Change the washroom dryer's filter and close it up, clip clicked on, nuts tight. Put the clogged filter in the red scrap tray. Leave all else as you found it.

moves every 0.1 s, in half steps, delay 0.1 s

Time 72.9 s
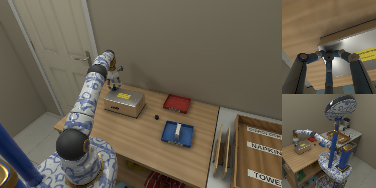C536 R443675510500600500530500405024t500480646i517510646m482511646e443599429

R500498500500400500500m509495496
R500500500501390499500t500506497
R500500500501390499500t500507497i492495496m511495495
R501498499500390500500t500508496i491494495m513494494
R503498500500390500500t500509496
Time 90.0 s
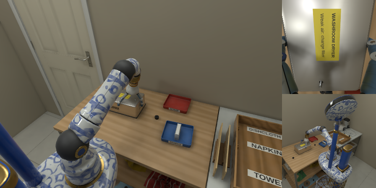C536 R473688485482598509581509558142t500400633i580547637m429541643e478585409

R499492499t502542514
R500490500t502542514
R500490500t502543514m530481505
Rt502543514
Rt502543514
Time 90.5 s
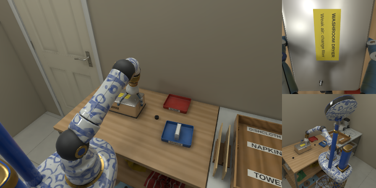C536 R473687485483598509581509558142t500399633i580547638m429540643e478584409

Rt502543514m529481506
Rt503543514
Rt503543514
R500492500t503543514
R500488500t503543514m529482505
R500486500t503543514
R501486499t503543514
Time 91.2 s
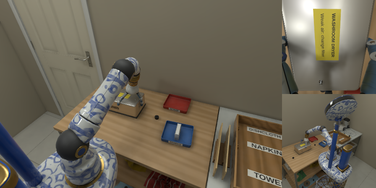C536 R473686485483598509581509558142t500399633i580547638m428540643e477584408

R501484499t503544514m528482505
R500478500t503544514
R500476500t503544514
R501478499t503544514m528483505
R501484499t503544514
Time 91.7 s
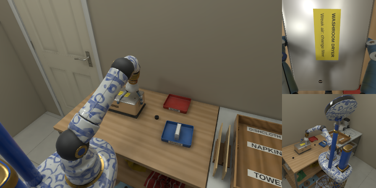C536 R473682485483598509581509558142t500399632i579547638m428539643e477582408

R499490499t503544514m528484505
R499494499t503544514
Rt503544514
R500496500501500504500t503544514m527483505
Rt503544514
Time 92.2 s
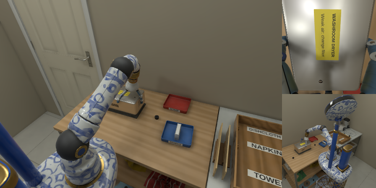C536 R474681485483598509581509558142t500399633i579547638m428539643e477581407

Rt503544514i450451506m527484505
R501494499t503544514
R501486499t503544514
R501478499t503544514
R499470499t503544514m527484506
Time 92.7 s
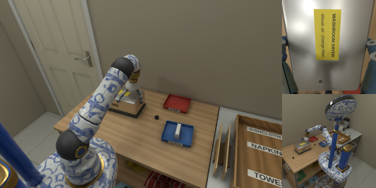C536 R474680485482598509581509558142t500399633i579547638m428539643e477581407

R499462499t503545514
R501454499t503544513m526486505
R497458494t500545505i441476494m560470494
R493444493t500532504i448481495m554473495
R488436492499496499500t500474499i521517497m488511498
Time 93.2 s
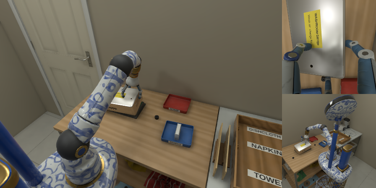C536 R475670486482598510582510557098t500447648i551520649m443529648e476577404

R485434492i538524493m471522494
R486444497t500463495i547527489m463525490
R499470496i516512494m484510494e502490490
Ri500501499m499500499
Ri494496503m505496502
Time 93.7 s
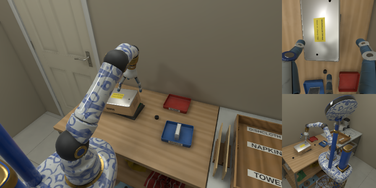C536 R473656484482598509581509558142t500422647i574543644m427543645e473571401

R500500500t500499500i497498502m503497502
Rt500493498i504502499m496502499
Rt500488495i509505495m490505495
Rt500484491i513507491m487508491
Rt500483488i516509488m485509488
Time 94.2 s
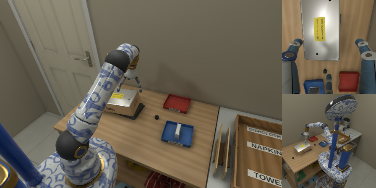C536 R473656484482598509581509558142t500415645i573542645m427542645e474571401

Rt500482486i518510487m483510487
Rt500487489i514508490m486508490
Ri508505493
Ri503502497m497502497
Rt500499499
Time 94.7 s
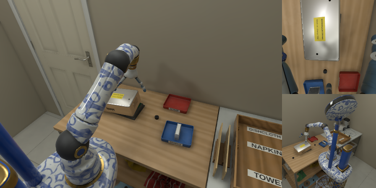C536 R473656484482598509581510558142t500392628i595555630m405555629e474571401

R487512495503500494500
R471532489506498489500
R455548484508496482500
R448556482511496479500
R458560484509496481500
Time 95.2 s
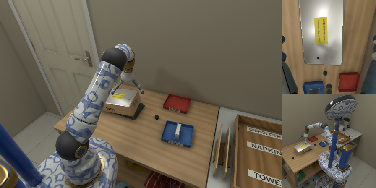C536 R468662482489599512580502560142t500391627i596555628m406555629e470567400

R475560490508498485500
R492556497505498490500
R501550501
R507540502
R508532503
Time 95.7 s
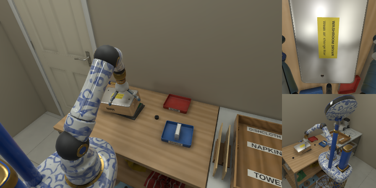C536 R463677480500598517578489562142t500391627i596555628m406555629e464567404

R504520502
R501508501
hold
hold
R501500501503502500500
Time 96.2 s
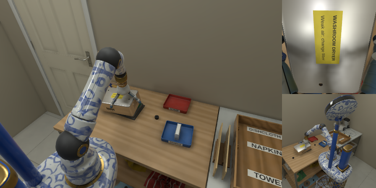C536 R464682481500598518578489561142t500391627i596555628m406555629e465570406

R501500504506504503500t500503502i497498502m503498502
R500500503t500509507i491495506m508495506
Rt500512510i488493509m511493509
Rt500499499i489494508m502499502
Rt500501500i499499501
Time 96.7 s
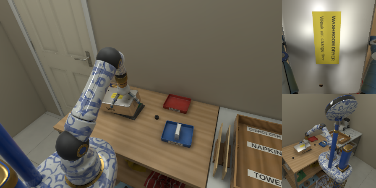C536 R464682481499598520579489560142t500395631i587551634m413551635e466569405

Rt500506504i496497503m504497503
Rt500508506i498498502m506496504
Rt500507505i497498502
Rm503498502
Ri496497503m501499501
hold
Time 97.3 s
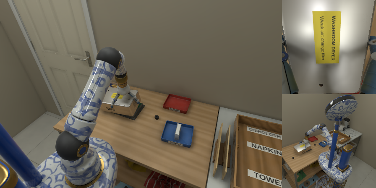C536 R464682481499598520579489560142t500396631i586550635m414550635e466569405

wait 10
Rt500506504i497496502m500499500
hold
hold
Rt500507505i497496503m502499502
Rm503498503
Rt500508505i496495504m504497503
hold
hold
hold
Rt500508505i495495504m501499501
hold
hold
hold
hold
hold
hold
hold
R501500501
Rt501509506i495494505m500499501
hold
Rt501510506i493493506m503498502
Rt501510506i491492506m505497503
Rt501511507i490491507m506497504
hold
Rt501513507i489490507m505497503
Rt501514508i488489508m506496504
Rt501515508i487488508m507495504
Rt501515508i486487509
Rt501516508i485486509m507495504
Rt501517509i484485510m507496504
Rt501518509i482484510m507495504
Rt501518510i481483511m508495505
Rt501519510i480482511m508495505
Rt502521510i479481511m509494505
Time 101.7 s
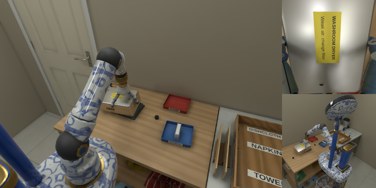C536 R464682481499598520579489560142t500399633i584548636m421545639e466569405

Rt502522511i478480511m509494505
R500502503t502523511i476479511m510494505
Rt502524511i475478512m510494505
Rt502526512i474477512m511494506
Rt502527512i473475512m511493506
Rt502528512i472474512m511493506
Rt502529512i471473512m512492506
Rt502530512i469471512m513492506
R501502504t502531512i468470512
Rt502533512i466469512m514492506
Rt502534513i465467512m514491506
R500502503t502534513i464466512m515491506
Rt502533513i462465512m515491507
Rt502534513i461464512
Rt502536513i460462512m516490507
Rt503537513i458461511m517490507
Rt503538513i457460511
Rt503539513i457459511m518489507
Rt503540513
Rt503541513i456458510m519488507
Rt503542513i455457510
Rt503543514i454456510m520488507
Rt503544513i452455509m521488507
Rt503544514i451454509m521488507
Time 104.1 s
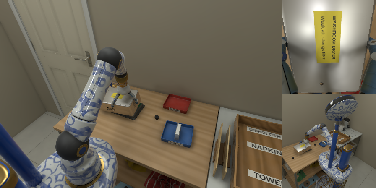C536 R464682481499598520579489560142t500401633i582548637m425543641e466569405

Rt503545513i450453508m522487507
Rt503546514i449452508
Rt503547514
Rt503547513i449451507
Rt503548513
R500500503t503547513
R503498503t503548513
R506496503499502501500t503548513i448451507
R508492503498502504500t503548513
R511490503497504506500t503548513
R510488502497504506500t503549513m522487507
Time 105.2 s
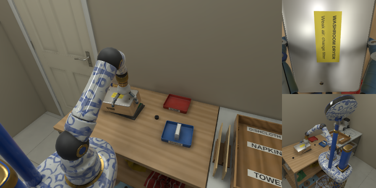C536 R465681481497598519580491560142t500401634i581548637m426542641e467570405

R508486500498502507500t503548513
R507486499497502508500t503548513
R508488500497502508500t503548513
R508484500497502508500t503548513
R509484498497502508500t503548513
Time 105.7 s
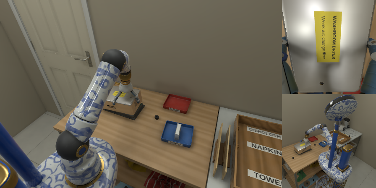C536 R467679482493599515581497558142t500402634i581548637m426543641e470571404

R509486498498502510500t503548513
R507490499498504510500t503548513
R508488500497504508500t503548513e521512497
R508488500497502508500t503548513
R508488500498502507500t503548513
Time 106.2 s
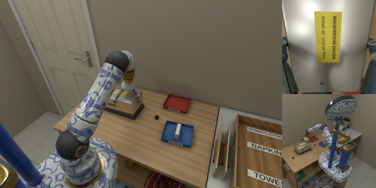C536 R469677481487598512583504556142t500402634i581549637m425543641e474573403

R507488499498502507500t503548512
R506490500t503547512
Rt503547512
R501496499t503547513
Rt503547512
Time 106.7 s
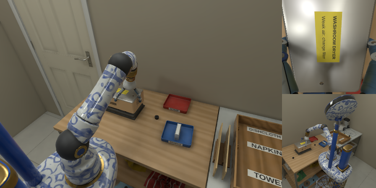C536 R471675482484598511583508555142t500403634i581549637m425543641e476575403

Rt503547512m522487507
Rt503547512
R500494500t503547512m522487507
R500486500t503547513
R499478499t503547513
R499470499t503547513m522488507
R500462497t503547512
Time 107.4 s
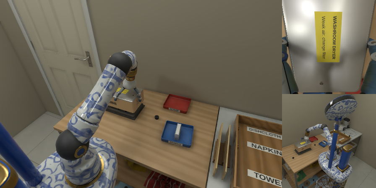C536 R470673482484598511583508555142t500402634i580549637m425543641e476574403

R501454499t503547512
R501446499t503547512
R499438499t503546512i448450507
R496432496t503546512
R488434481501498504500t503546513
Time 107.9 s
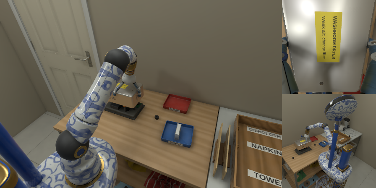C536 R470662482484598511583508555142t500403634i580549637m425543641e473569399

R480446464t503546512
R471466448500498503500t504546512
R467484441t504546512i448449507
R464494438500498503500t504546512
R466496436t504546513e483466455
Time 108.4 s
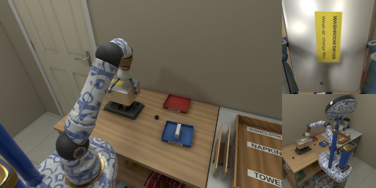C536 R465651472483598511583508556142t500403634i580549637m425542641e469558390

R466498436500498503500t504546512m522489507e482468457
R464498438499498501500t504546512e479470457
R464496438t504546512e476472459
R464496438500498503500t504546512
R466496436500496503500t504546513
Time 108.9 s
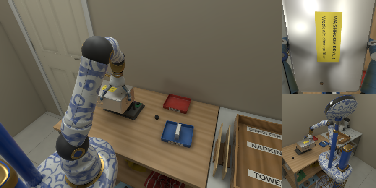C536 R455651456483598511582508557142t500403634i580549637m425543641e463549378

R466498436t504546513
R466504439t504546513
R467512443t504546512
R475532455498498504500t504546512
R484550468t504546512
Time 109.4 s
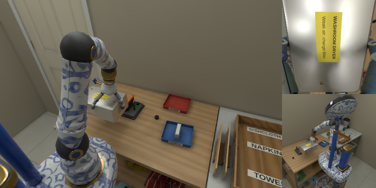C536 R446653440483598511581508558142t500402635i580549637m425543641e453543368

R492562486500498503500t504545512
R499566496t504545513
R500566500t504546513
R500562500t504546512
R500556500t504546512
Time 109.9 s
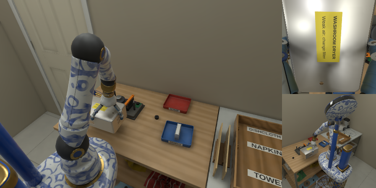C536 R444670435482598510580509559142t500402635i580549637m425543641e459547375

R500550500t504546512e524526538
R500540500t504545512e520524531
R500532500t504545512e515520525
R500522500t504545512e508516517
R501516499t504545512e507512513
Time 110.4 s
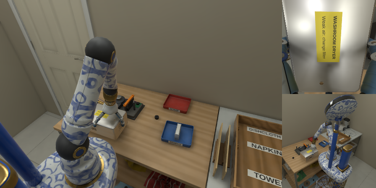C536 R444683435482598509580509559142t500403635i580549637m425543641e464553385

Rt504546512m522489507e506506503
R500500497t504545512
Rt504545512
R500496500t504545512
Rt504545512
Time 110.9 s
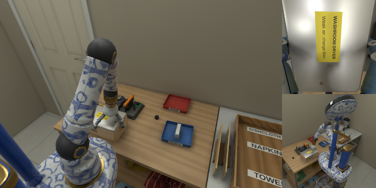C536 R444686435482598510580509559142t500403634i580549637m425543641e464555387

Rt504545512m523490507
R500498500t504545512
R500502500t504545512
R500508500t504545512
R499512499t504545512
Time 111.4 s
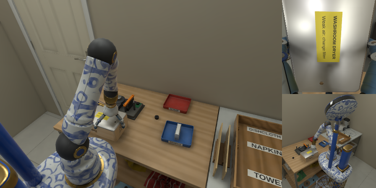C536 R444686435482598510580509559142t500403634i580549637m426543641e465555388

R500512500t504545512
R500508500t504545512
R500506500t504545512
Rt504545512
Rt504545513
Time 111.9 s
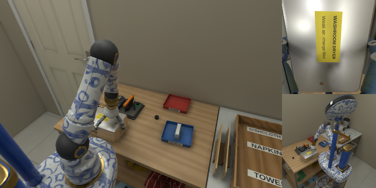C536 R444689436482598509580510559142t500403634i580549637m426543641e466557390

Rt504545513
Rt504545513
R500496500501500501500t504545513
Rt504546512
Rt504545512
Rt504545512
R500500500500500500500t502538512i447457509m519492506
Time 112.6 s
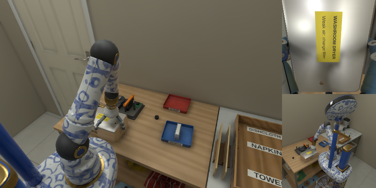C536 R444689436481598509580510559142t500403634i580549637m426543641e466557390

Rt502515507i481482510m508497503
Rt500500499i500500501m499500500
Rt500499499i501500500m499501500
Rt500499499i501500500m499501500
Rt500499499i501499500m499501500
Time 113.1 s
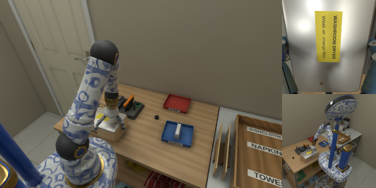C536 R444689436482598509580509559142t500400632i583552635m423544640e466557390

Rt500497497i504501499m497502500
Rt500494496i510503495m493505498
Rt500492495i512503493m490506495
Rt500495497m488508491
Rt500498499i503500498m486509487
Rm491506491
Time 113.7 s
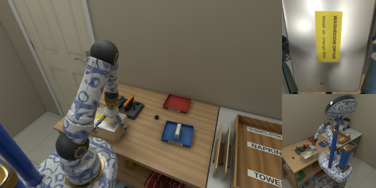C536 R444689436481598509580510559142t500392628i596555628m412551635e466557390

Ri498499501m498501498
R499490499501500499500i497499502m499500500
R499478499t500501501m499500500
R499462499
R500450497
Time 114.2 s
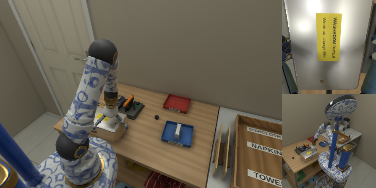C536 R444687436482598510580509559142t500392627i593554630m406555630e465555389

R500442497t500501501
R499440499t500502502i498499501
R500446503497506500500t500507507i493496505m506497504
R501452504494516500500t500512510i489493509m510494507
R504460510494520500500t500513510i489493508
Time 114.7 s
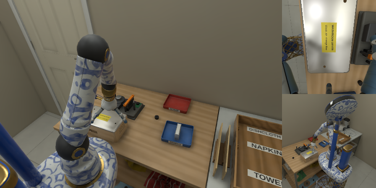C536 R444673435483598510581509558142t500395631i591553632m407554631e460548378

R509464516494520500500t500514510i491495507m509495506
R516470523496520498500t500512508i491495507m508495507
R518478532496522498500t500511506i490494507m511493508
R521486535496522498500t500510503i489493505m511494507
R523494536494522497500t500508501i488493503m512493505
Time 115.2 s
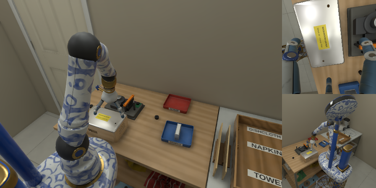C536 R447664440485599508591510541142t500415645i576544643m421546642e456546376

R523498536494520497500i491495501m510494502
R521498538496520498500t500502500i490495500m509495501
R520498536496520498500t500502500i489494500m510495500
R523498536497522497500t500504500i490494500m511494500
R523500536497522497500t500509500i490494500m511494500
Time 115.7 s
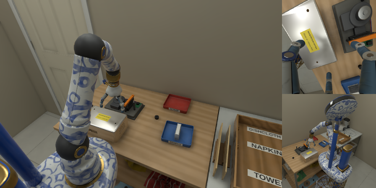C536 R453663450488599506597510523129t500423646i559534647m437536646e457549383

R523500536497522497500t500511500i489494500m511493500
R521500538497520497500t500510500i489494500m511493500e510518526
R521500538497520497500t500509500i489494500m511494500
R523498536497522497500t500508500i490494500m511494500
R521498535497522497500t500509500i490494500m511494500
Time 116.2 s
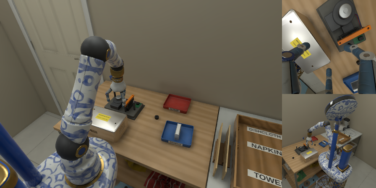C536 R459663460491600504600508503095t500437647i543525647m454526646e459554390

R521500535497520497500t500510500i490494500m510494500
R523500536499520496500t500510500i490494500m510494500
R523500536499522496500t500510500i490494500m510494500
R521498538499522496500t500512500i496497500m510494500
R521500538497522497500t500512500i496497500m504498500
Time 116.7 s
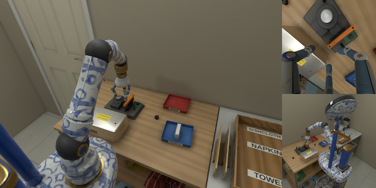C536 R465663469495600503598505483062t500452647i529517647m469518646e459559398

R523502536497522497500t500512500i497498500m504498500
R520510533499520496500t500512500
R517518530499520496500t500507498i489494496m511493496
R513528523499522496500t500501500i499500500m501499500
R508534514499522496500t500502500i498499500m502499500
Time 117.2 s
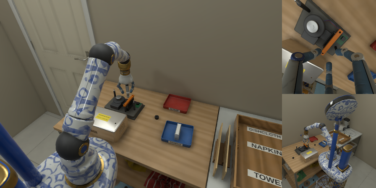C536 R470665478498600501593502465039t500470646i523513646m477513646e459566406

R504526507500514497500t500514496i487493494m513493494
R501514501501506499500t500502500i503502501m497502501
hold
hold
Rt500498501
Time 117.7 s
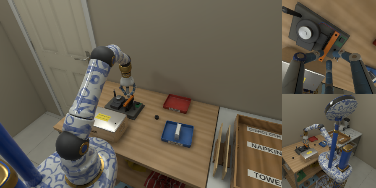C536 R471671480500600500589500454031t500474645i520511645m480512645e459569409

hold
R500500500i499499500m501499500
R501514501t500501499i497498499m502498499
R500534503t500505498i492495497m508495497
R500542503t500501500i499500500m501500500
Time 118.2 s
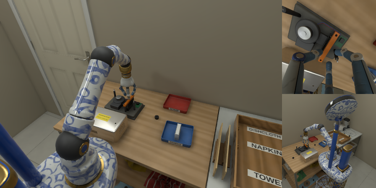C536 R471673480500600500589500455036t500473646i522513646m477513646e459570409

R501540501t500504499i495497498m505497498
R500532500t500499502i504502502m497502502
R500526500t500499501
R500514500e508508503
hold
